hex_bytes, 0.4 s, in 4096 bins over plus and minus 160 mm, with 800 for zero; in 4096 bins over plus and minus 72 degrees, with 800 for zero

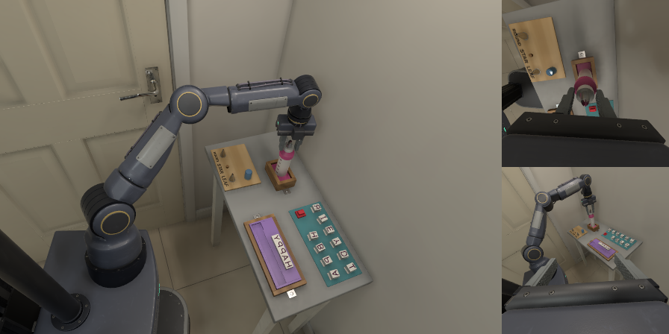R 33 548 64, 15 46 88, 96 14 -23, 110. L 213 770 696, 0 100 0, 99 0 11, 40. Base. Camera 944, 9 79 61, 99 -11 0

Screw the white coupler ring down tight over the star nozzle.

8008008008008008000008078028007FE7F92D8A1F800800800
